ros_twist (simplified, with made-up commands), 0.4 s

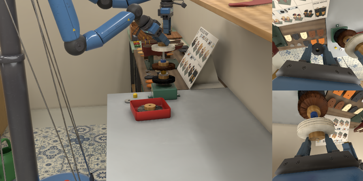R 601 -84 286, 69 17 -71, -24 97 0, 48. L 680 77 308, 0 0 -100, -54 -84 0, 38. Base. Camera -56 -1913 682, 25 91 -32, 96 -28 -4

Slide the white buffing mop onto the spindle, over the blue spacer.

right_twist: {linear: {x: -0.004, y: -0.001, z: -0.008}, angular: {x: 0.00, y: 0.00, z: 0.00}}
right_gripper: {position: 0.038}
left_twist: {linear: {x: 0.000, y: 0.000, z: 0.000}, angular: {x: 0.00, y: 0.00, z: 0.00}}
left_gripper: {position: 0.028}
cmd_vel: {linear: {x: 0.000, y: 0.000}, angular: {z: 0.000}}
